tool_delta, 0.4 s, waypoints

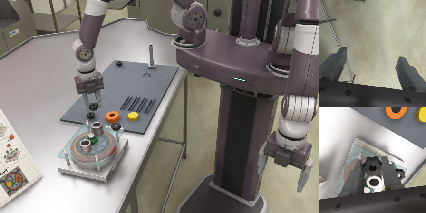R -273 660 990, 0 100 1, 93 0 37, 34. L 299 637 588, 0 100 0, 79 0 -61, 94. Base. Camera 1630, -2 56 83, 100 3 0

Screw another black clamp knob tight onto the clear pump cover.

R382385475501499455490 L500500500 B500500500
